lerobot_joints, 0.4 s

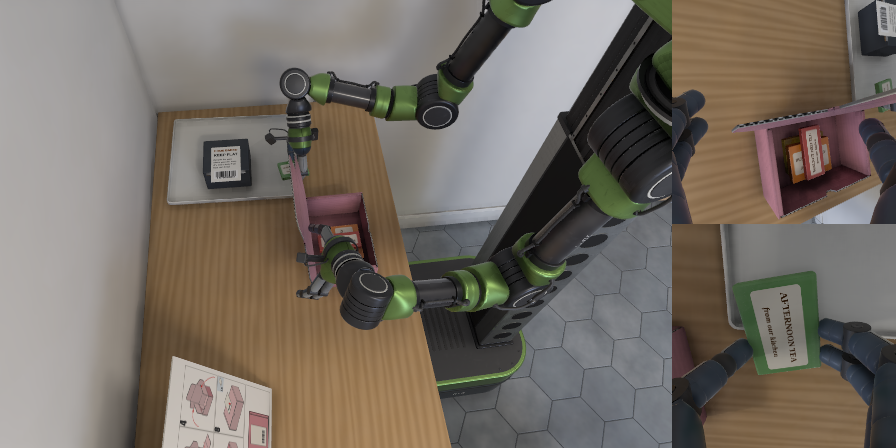R joints 12 10 91 41 -107 82, 525 -238 65, 5 1 -100, 11 -99 -1, 49, tips 0 -33 144, 12 33 146, -12 34 147. L joints 9 3 112 70 -98 84, 536 121 204, 40 -44 -80, -21 -90 38, 121, tips 0 70 145, 12 -68 146, -12 -68 146. Torso joints 721. Base. Camera 589 595 1123, -11 -52 -85, -99 14 4
{"right_j1.pos": 11.6, "right_j2.pos": 10.3, "right_j3.pos": 90.7, "right_j4.pos": 41.3, "right_j5.pos": -107.4, "right_j6.pos": 81.5, "right_grip.pos": 39, "right_thumb_x.pos": 0.0, "right_thumb_y.pos": -32.6, "right_thumb_z.pos": 144.4, "right_index_x.pos": 11.5, "right_index_y.pos": 33.2, "right_index_z.pos": 146.2, "right_middle_x.pos": -11.5, "right_middle_y.pos": 34.4, "right_middle_z.pos": 146.6, "left_j1.pos": 9.4, "left_j2.pos": 2.8, "left_j3.pos": 111.7, "left_j4.pos": 69.8, "left_j5.pos": -97.8, "left_j6.pos": 83.9, "left_grip.pos": 96, "left_thumb_x.pos": 0.0, "left_thumb_y.pos": 69.5, "left_thumb_z.pos": 145.1, "left_index_x.pos": 11.5, "left_index_y.pos": -67.8, "left_index_z.pos": 146.4, "left_middle_x.pos": -11.5, "left_middle_y.pos": -68.4, "left_middle_z.pos": 146.2, "t1.pos": 721.1, "forward.pos": 0.0, "left.pos": 0.0, "turn_left.pos": 0.0}

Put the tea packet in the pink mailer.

{"right_j1.pos": 3.1, "right_j2.pos": -2.4, "right_j3.pos": 112.4, "right_j4.pos": 42.8, "right_j5.pos": -104.8, "right_j6.pos": 96.2, "right_grip.pos": 27, "right_thumb_x.pos": 0.0, "right_thumb_y.pos": -18.9, "right_thumb_z.pos": 141.5, "right_index_x.pos": 11.5, "right_index_y.pos": 21.8, "right_index_z.pos": 144.2, "right_middle_x.pos": -11.5, "right_middle_y.pos": 20.5, "right_middle_z.pos": 144.4, "left_j1.pos": 9.3, "left_j2.pos": 2.9, "left_j3.pos": 111.4, "left_j4.pos": 69.7, "left_j5.pos": -97.7, "left_j6.pos": 83.8, "left_grip.pos": 95, "left_thumb_x.pos": 0.0, "left_thumb_y.pos": 69.1, "left_thumb_z.pos": 144.9, "left_index_x.pos": 11.5, "left_index_y.pos": -68.1, "left_index_z.pos": 146.3, "left_middle_x.pos": -11.5, "left_middle_y.pos": -68.4, "left_middle_z.pos": 146.0, "t1.pos": 721.2, "forward.pos": 0.0, "left.pos": 0.0, "turn_left.pos": 0.0}
